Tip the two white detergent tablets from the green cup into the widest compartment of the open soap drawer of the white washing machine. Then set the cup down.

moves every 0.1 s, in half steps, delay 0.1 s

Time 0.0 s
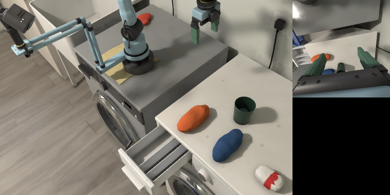C550 R532673465500600500577500564094

hold
R510514489493504498500
R522534472484512496500
R535550458478518493500
R543556450473522490500
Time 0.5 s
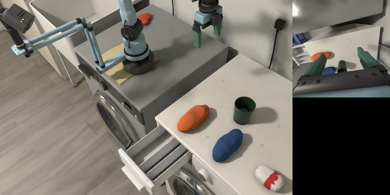C550 R536679460503599490582503557094

R548554446469522491500
R550552446469524491500
R550550446468524489500
R548546446470522489500
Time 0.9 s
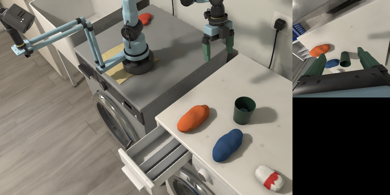C550 R546691449505595468591509541094

R548542446471522491500
R546540447469524491500
R544538447468524489500
R541536448468522489500
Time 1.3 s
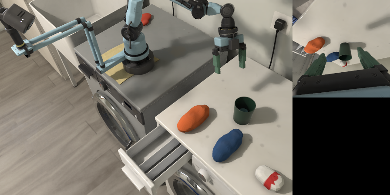C550 R556699437504585447597510523094

R535534452469522491500
R530532455471522491500
R524530457471524491500
R518528456469524491500
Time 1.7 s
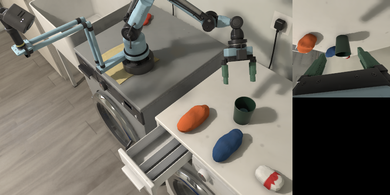C550 R562705429500573432600507507094

R511526462471520491500
R505522470475518492500
R501514481484512494500
R500506492
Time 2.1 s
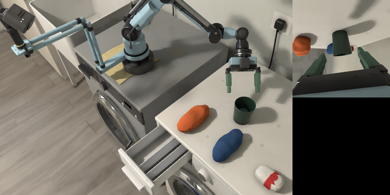C550 R564711421493558419600500491094

hold
hold
R500504498
R499524480
R499546457
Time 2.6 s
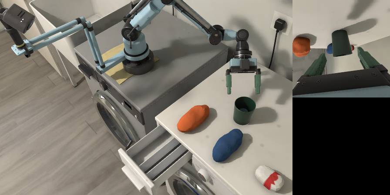C550 R564711421493558419600500491094

R496558445
R496560443
R495554450
R496544460
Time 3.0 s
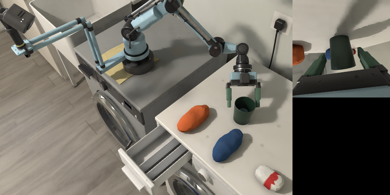C550 R563724409492557419600500491094

R498526478500500500500
hold
R500500500
R500498500500500500460
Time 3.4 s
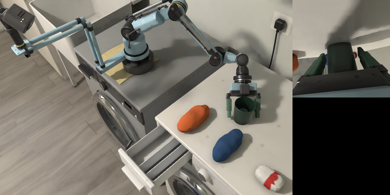C550 R563728405492557419600500491094

R500500500500500500460
R500500500500500500460
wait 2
R500500500500500500460
R500500500500500500460
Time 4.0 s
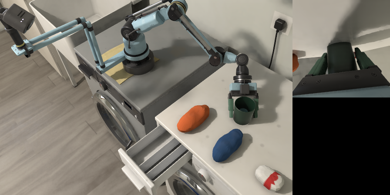C550 R563728405492557419600500491074

R500500500500500500490
R500500500500500500490
R500500500500500500490
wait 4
R494470500
R485438498500502498500
R461418491502506493500
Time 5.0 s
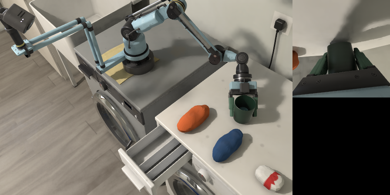C550 R562724405492558419600500491073

R437416487506510484500
R416428486512516474500
R405442485516522467500
R399458482520526464500
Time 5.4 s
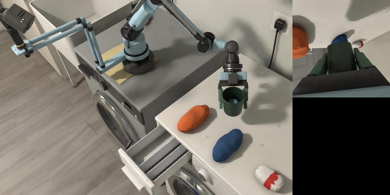C550 R546707402494565425596484479073

R397468483524526463500
R395478483526524463500
R395486483526524465500
R395494483527524466500
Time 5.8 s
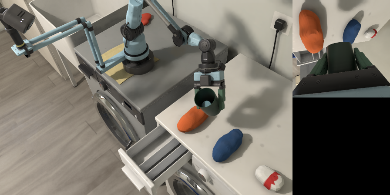C550 R526702399501577436586467460073

R397502483529522466500
R397512483531520467500
R397522483533518467500
R405536485533516469500
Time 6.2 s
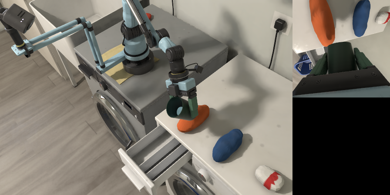C550 R502704395514589456566458438073

R412550485533516469500
R434558490530514474500
R457556492526510479500
R479536497515504488500
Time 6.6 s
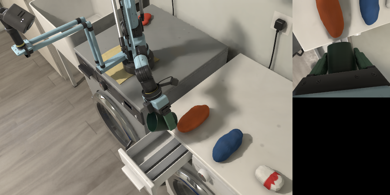C550 R487716392529592474551462423073

hold
R500500500502500500500
hold
hold
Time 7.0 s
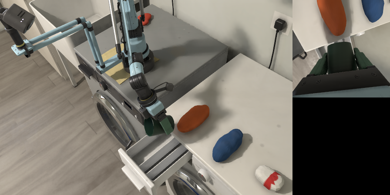C550 R486717392531592477550463422073

R498516499505500488500
R493532498510500475500
R491538496512500466500
R491538496514500466500
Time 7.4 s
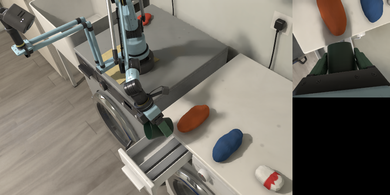C550 R485723392545587482544460419073

R491538496516500465500
R489536497516500465500
R489534497513500464500
R489530497513500464500
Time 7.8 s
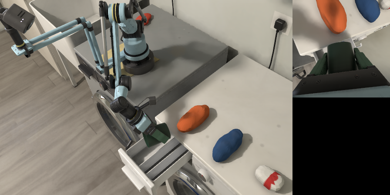C550 R483730391566574491534459415073

R488524495514500466500
R486518495516500465500
R486510495516500465500
R486502495514500466500
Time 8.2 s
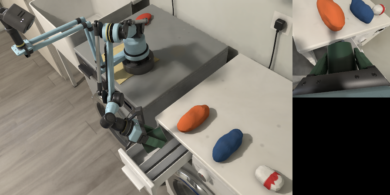C550 R481734390582558497524461411073

R486496495513500468500
R486494495511500470500
R493494496506500482500
hold
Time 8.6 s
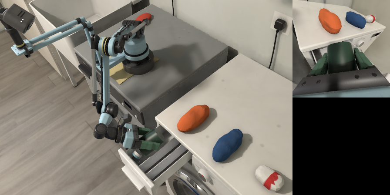C550 R478733389593538501516464408073

R500500500
hold
hold
hold
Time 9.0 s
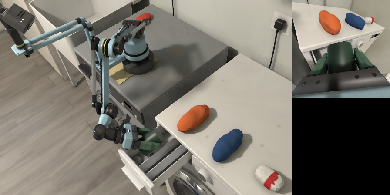C550 R478733389593538501516464408073

hold
R507504502496500516500
R514506505489500532500
R518502508484500541500
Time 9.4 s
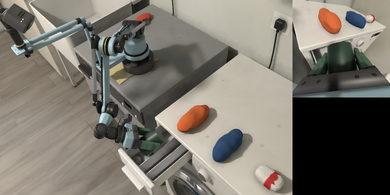C550 R479734389590544500518463409073

R518494508481500546500
R516480506481500548500
R516468506481500548500
R514458507481500546500
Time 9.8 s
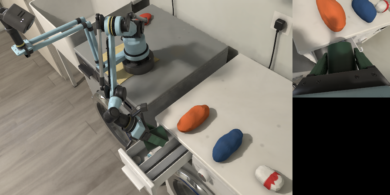C550 R483731391567574491533460415073

R514454507479500547500
R514448505479500549500
R516442504479500547500
R524432506475496541500
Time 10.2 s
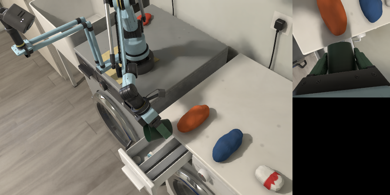C550 R486720392538590479547461421073

R539426509470492536500
R563430511465490534500
R584442514463486534500
R597460517465482534500
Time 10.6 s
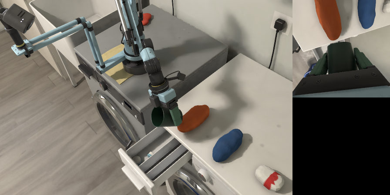C550 R496707394519591462561459432073

R603474517467482533500
R605486517467480533500
R607494516470478535500
R607504516471476534500
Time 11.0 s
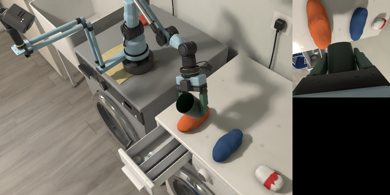C550 R518702398504582442579462452073

R605512517472476536500
R607520516474476537500
R605528517476476537500
R601542516478474536500
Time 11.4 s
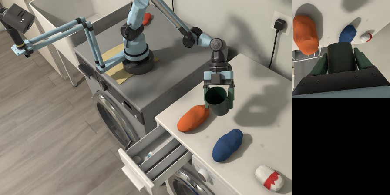C550 R543706401494567426595481475073

R595554515482476535500
R584570514488482528500
R567582512494488516500
R541578508498494507500
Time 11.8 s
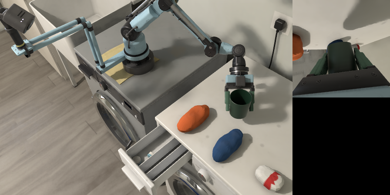C550 R559717404492558419599498488073

R520562505
R505534503
hold
R500500500
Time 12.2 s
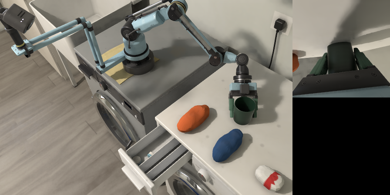C550 R563728405492557418600500490073

hold
R500500500500500500521
hold
hold
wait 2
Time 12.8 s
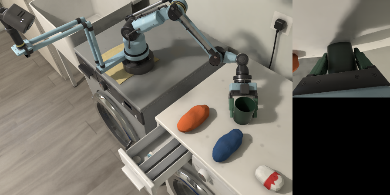C550 R563728405492558419600500490089

hold
R500496502
R503476520
R505450542
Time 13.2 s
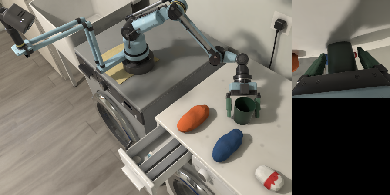C550 R563726407492558419600500490094

R506428556
R505416559
R505412552
R504422540
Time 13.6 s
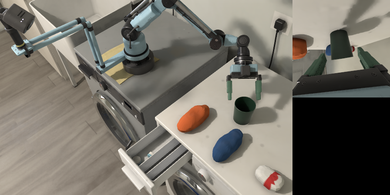C550 R564709418492558419600500490094

R502452522
R500482506
hold
hold
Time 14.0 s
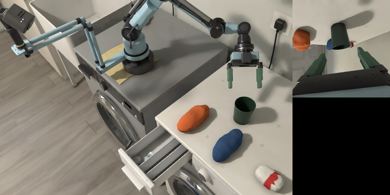C550 R565703421492558419600500490094

hold
hold
hold
hold
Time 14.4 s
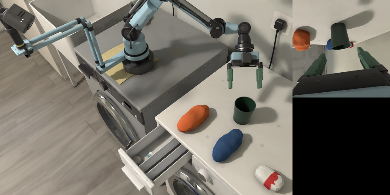C550 R565703421492558419600500490094

hold
hold
